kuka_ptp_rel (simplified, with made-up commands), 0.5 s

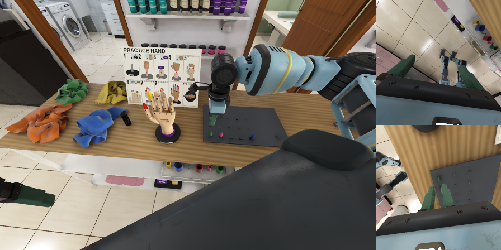R joints 116 56 -92 117 90 -88 -1, 447 -259 930, 0 0 -100, 88 -48 0, 18. L joints 124 66 -78 139 -72 100 -106, 327 263 1033, 0 0 -100, 0 -100 0, 110. Torso joints 413. Base. Head -24 51. Camera 179 -32 1314, 57 -26 -78, -41 -91 0

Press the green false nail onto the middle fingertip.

R: PTP_REL {A1 -3.99, A2 1.24, A3 -4.02, A4 0.20, A5 -5.44, A6 5.67, A7 -0.54}
L: PTP_REL {A1 0.28, A2 -0.06, A3 0.20, A4 0.03, A5 0.29, A6 0.16, A7 0.16}
SET_torso({t1 -1.2})
